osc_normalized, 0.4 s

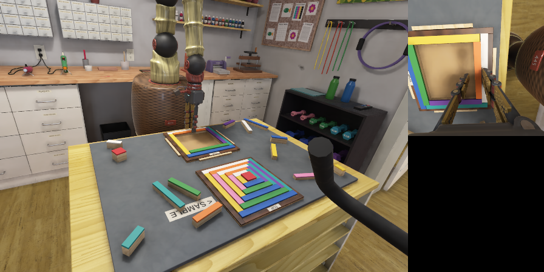R 380 61 919, 0 0 -100, -99 -17 0, 35. Base. Camera 1253 -233 1322, -83 34 -44, 34 94 9

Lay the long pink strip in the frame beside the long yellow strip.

[0.384, 0.304, 0.080, 0.009, 0.004, -0.088, 0.47, 0.000, 0.000, 0.000]
